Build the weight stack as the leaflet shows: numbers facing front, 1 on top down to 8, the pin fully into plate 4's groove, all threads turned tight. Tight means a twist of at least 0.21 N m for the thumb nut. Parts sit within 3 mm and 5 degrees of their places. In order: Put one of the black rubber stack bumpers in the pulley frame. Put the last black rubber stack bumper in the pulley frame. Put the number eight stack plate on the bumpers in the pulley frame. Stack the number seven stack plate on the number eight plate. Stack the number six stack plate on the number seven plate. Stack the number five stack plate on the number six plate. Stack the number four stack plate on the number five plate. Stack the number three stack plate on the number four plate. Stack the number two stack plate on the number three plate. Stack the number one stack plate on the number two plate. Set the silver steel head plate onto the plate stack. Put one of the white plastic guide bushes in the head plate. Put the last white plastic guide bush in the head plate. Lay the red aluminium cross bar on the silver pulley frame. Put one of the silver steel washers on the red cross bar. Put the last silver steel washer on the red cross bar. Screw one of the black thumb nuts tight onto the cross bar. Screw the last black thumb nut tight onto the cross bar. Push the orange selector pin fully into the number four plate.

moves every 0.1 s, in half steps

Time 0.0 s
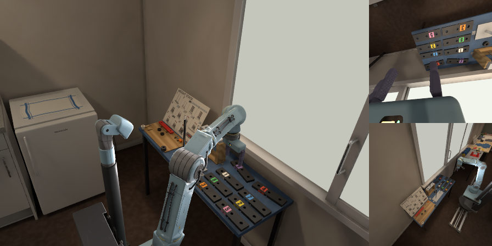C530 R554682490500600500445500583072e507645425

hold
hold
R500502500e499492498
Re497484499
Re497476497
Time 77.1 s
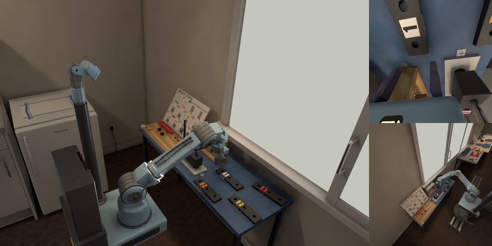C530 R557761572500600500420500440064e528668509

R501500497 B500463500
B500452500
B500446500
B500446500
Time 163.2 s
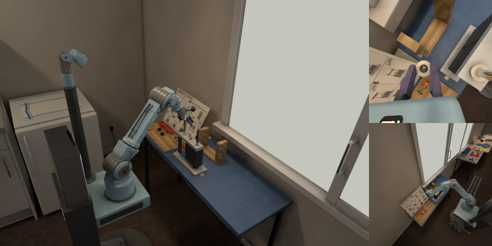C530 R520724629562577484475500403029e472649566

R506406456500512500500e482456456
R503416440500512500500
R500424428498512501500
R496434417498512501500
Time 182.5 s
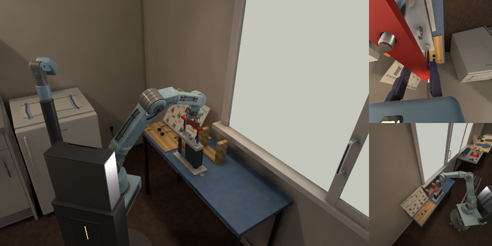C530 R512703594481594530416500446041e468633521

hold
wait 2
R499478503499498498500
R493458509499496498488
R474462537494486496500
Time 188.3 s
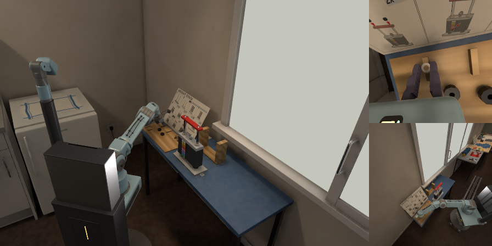C530 R469773704543586528555500416019e445703613

hold
R500500500500500500495
hold
hold
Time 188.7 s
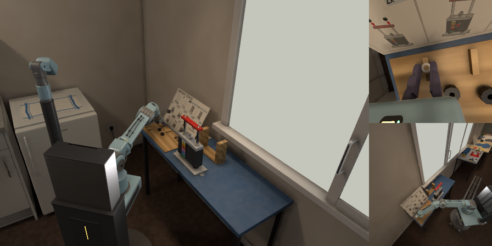C530 R469773704543586528555500416018e445703613

R501478497
R505454491500502500500
R519436468500512500500e524440479
R533438445500524500500
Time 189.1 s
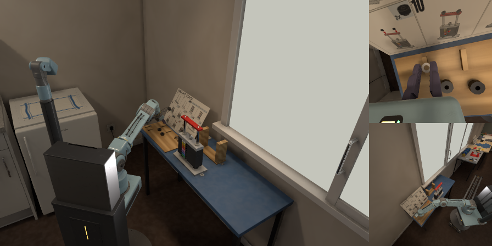C530 R471765701544585527552500414018e447695611

R542438428500530500500
R543440421498532501500
R546442418498534501500
R548444417500534500500
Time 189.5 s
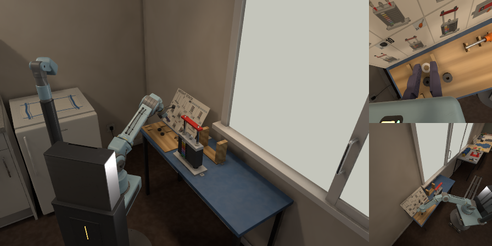C530 R480752685549586516531500405018e453677602

R546444418500534500500
R545442421500534500500
R544442419498534501500
R546442418498532501500e518448449
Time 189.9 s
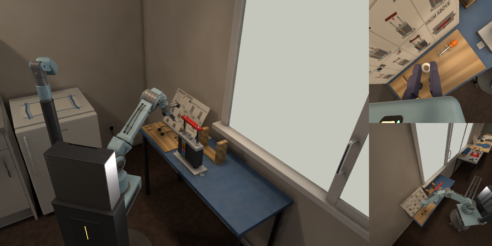C530 R489741670552585505509501400018e456664591

R546442418500534500500
R546442418500534500500
R542442420498532501500
R544442419498534501500
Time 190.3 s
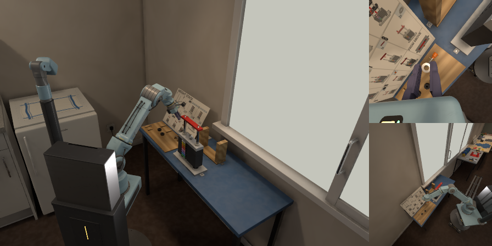C530 R500727650551586491482500402018e459653580

R544442419500534500500
R542442420500532500500
R544442419500532500500
R544442419500534500500e508474456
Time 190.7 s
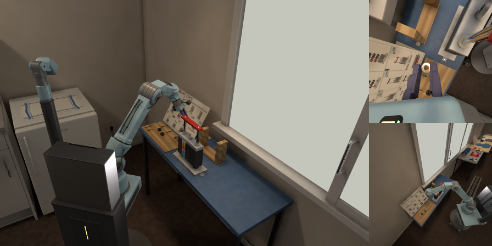C530 R508716634548586480461500408018e459645570

R543444421500534500500
R542442420500532500500
R540444418498532501500
R537446413498534501500
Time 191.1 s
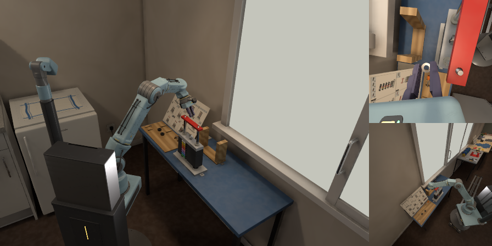C530 R518702614540586468437500422018e460640561

R531454409500534500500
R523462404500534500500
R513474401500534500500
R504482405498532501500
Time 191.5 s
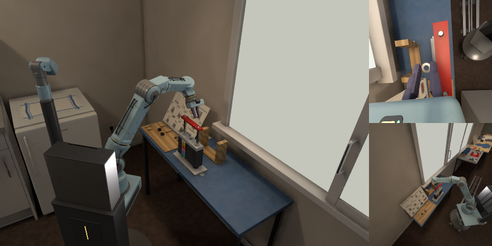C530 R524694594531586459420500441018e458635552

R498490423498526501500
R497496447500518500500
R497500473
hold
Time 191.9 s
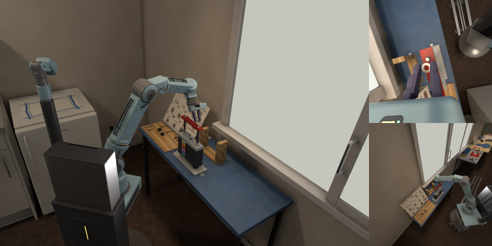C530 R523692581524586455412500453018e456631547

hold
hold
R502502499
R505512491498500501500
R510522483496500502500
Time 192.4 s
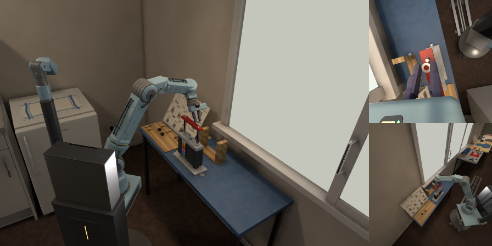C530 R523693581525586455412500452018e456632547

R509524485497500503500
R505520491
R501518497498500501500
R500516500
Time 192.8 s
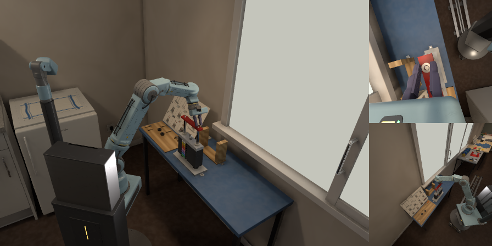C530 R525698579523585453412497452018e458632547

R501510502
hold
R500500500
hold
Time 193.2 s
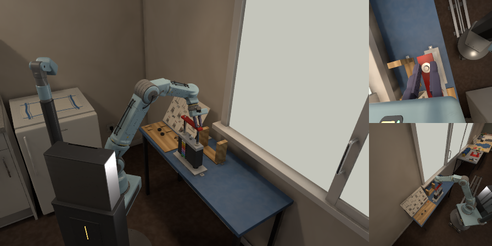C530 R525699579523585453412497452018e458633547

R500500500500500500510
R497498497
R494496496
R495498498
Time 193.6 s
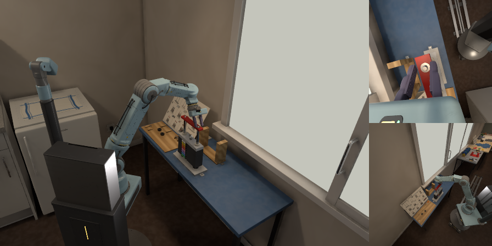C530 R524699578523585453412497452028e458632547

hold
hold
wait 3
R498478505500498500500
R490458517500494500500
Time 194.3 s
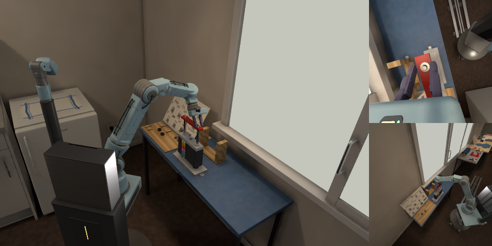C530 R524697579523585453412497452028e457632547

R471456545502486499500
R455466573503478501500
R448476589503472501500
R443484593503468503500
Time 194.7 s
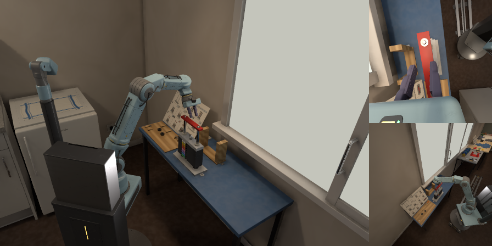C530 R515689592530586458421498439028e452631550

R443500593503468503500
R443518593503468501500
R447540587503468501500
R448554582503468503500e504516531
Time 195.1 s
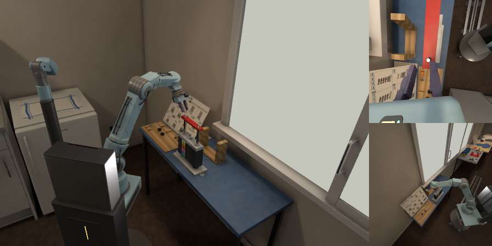C530 R503693612538587468438498422028e449632557

R451562579502470504500e510520535
R453564578501470502500
R452564576503470501500
R454564576503470503500
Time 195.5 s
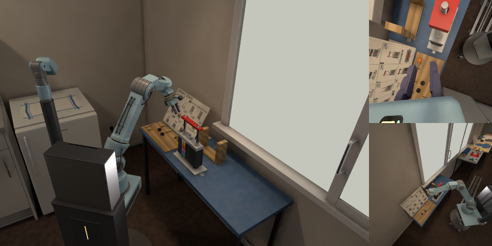C530 R493706629542588478457498410028e450637565

R454564576502470504500
R450564577502470504500
R450564577503470503500
R452564576503470503500
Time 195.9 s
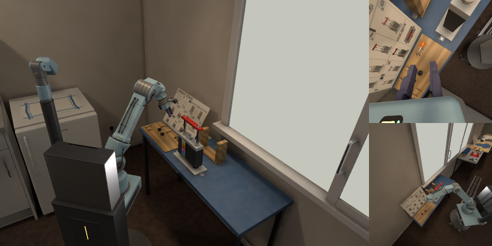C530 R482720646544589489478499402028e451644576

R451566579502470504500
R451564579501470502500e502552556
R450564577501470502500
R451564575502470504500
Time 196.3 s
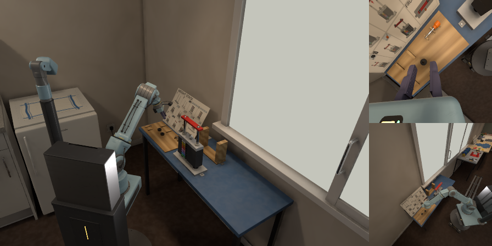C530 R471734663543590499501499400028e450656588

R450566577502470504500
R450566577502470504500
R450564577501470502500
R450562577501470502500
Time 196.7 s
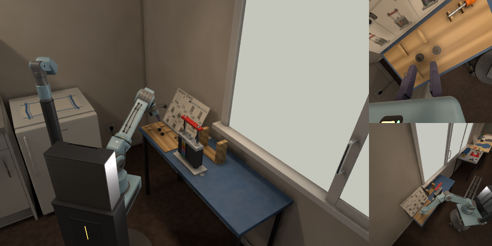C530 R462746677540591508520499402028e447669600

R450564577500468504500
R450564577500468504500
R451562575501470502500
R453558569501474502500
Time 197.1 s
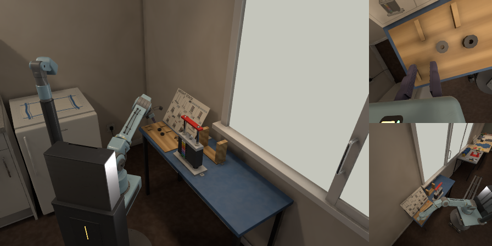C530 R451760694535592516542500409028e440687611

R464548554501478502500
R475534539501484502500
R487514521
R497504508500498500500
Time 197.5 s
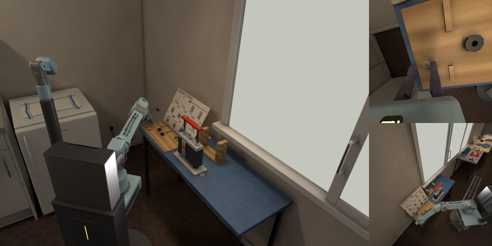C530 R443770704532593521554500416028e434700616

hold
hold
hold
R501504497499496503500
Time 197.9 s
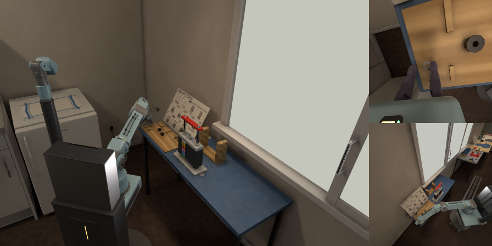C530 R444769704532592521555500416028e434700616

R501510497497492503500
R502512499497492503500
R500512500497492503500
R499510498497490503500
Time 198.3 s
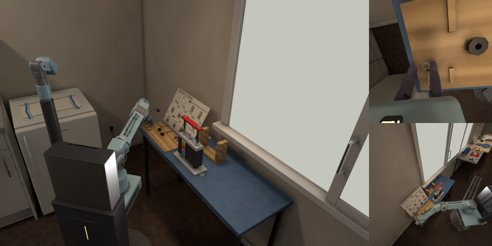C530 R444772704528594521559500420028e435701616

R499510498497490503500
R499512498499494503500
R500512500499498503500
R500510500
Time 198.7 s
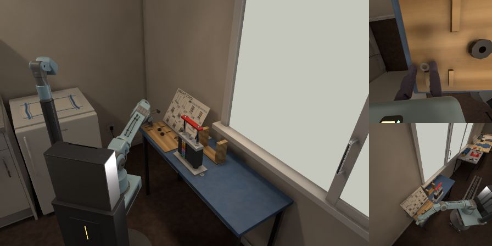C530 R444774704525594521563500423028e437703615

R500510500
R499510498
R500508500
R500500500
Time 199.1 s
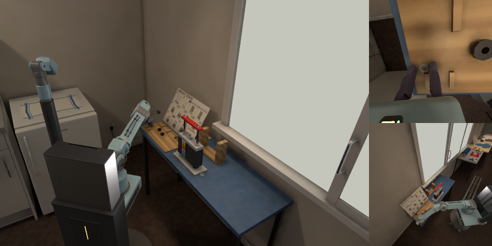C530 R444775704525595521563500422028e437703616

hold
hold
hold
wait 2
R497500503500500500493
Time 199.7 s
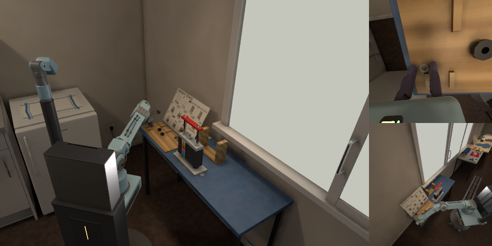C530 R444775704525595521563500423028e437703616

R494500507500500500487
hold
R499500503
hold
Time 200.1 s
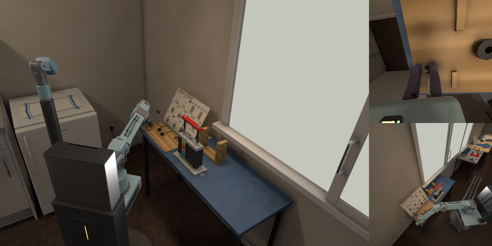C530 R443775705525595521563500423018e435705616

hold
R500500500500500500496
hold
hold
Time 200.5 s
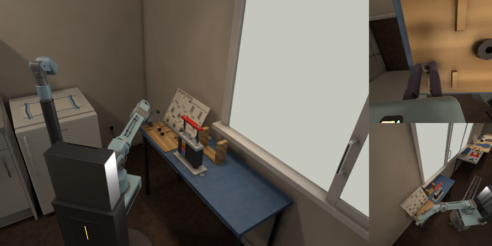C530 R443775705525595521563500423018e435705616

R503476497500502500500
R507452491500504500500
R522434469500516500500
R538434445500530500500
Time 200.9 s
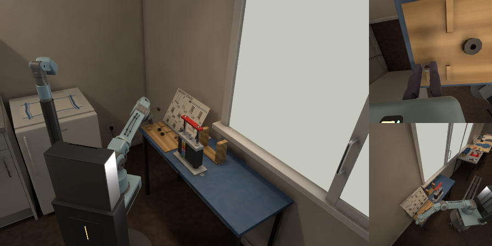C530 R444769703526595520561500421018e438696614

R549432430500538500500
R551436425498540501500
R552438422498542501500
R553438419500542500500e535424449
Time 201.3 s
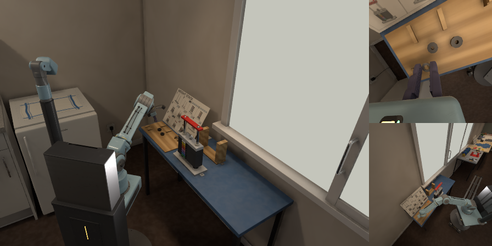C530 R456753686531595511534500406018e446676604

R551438420500542500500e532430448
R550438423498542501500
R551438420498544501500
R553438419500542500500
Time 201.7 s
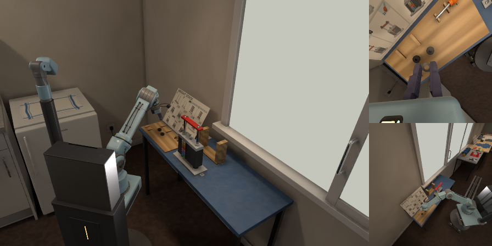C530 R467740669532595501502500400018e451661593

R550438423500542500500
R548438424498542501500
R550438423498542501500
R552436422500542500500
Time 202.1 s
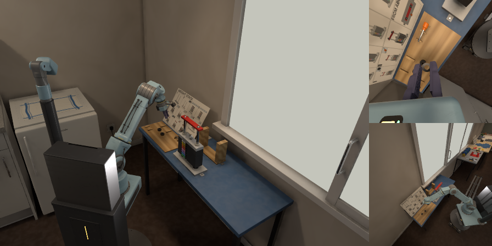C530 R478726652531595491472500404018e453650581

R550438423500542500500
R548440424498540501500
R550438423498540501500
R550438423499542498500e505470450
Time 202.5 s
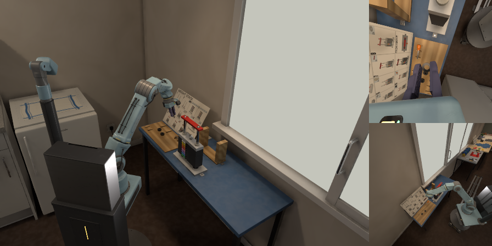C530 R488713635527595482444500417018e454641569

R550436423499542498500
R548438424498540501500
R545440427498540501500
R544444430500538500500
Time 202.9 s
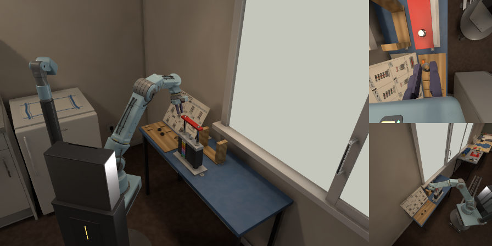C530 R498701621521595475424500436018e454636560

R535456444500530500500
R525470461500520500500
R514484481500510500500
hold
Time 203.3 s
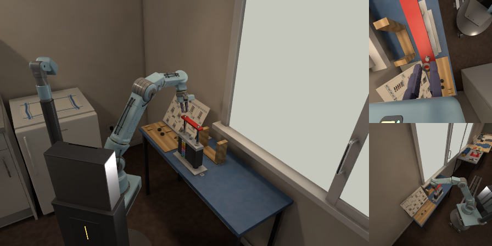C530 R505692610515595472412500452018e454634555

hold
hold
hold
R500500500
R503506497
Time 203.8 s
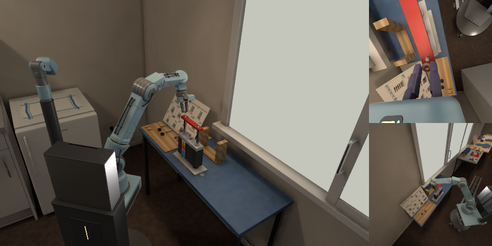C530 R505692610515595472412500452018e454634555

R505516491499500498500
R506520489
R505518491
R502516495
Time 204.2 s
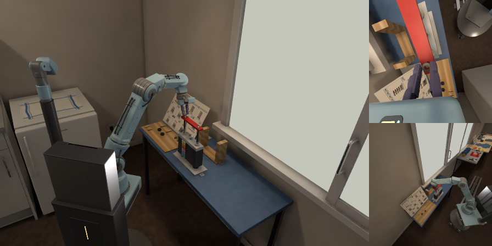C530 R506696608516594471412501452018e455634555

R501514497
R500514500
R500514500
R500512500
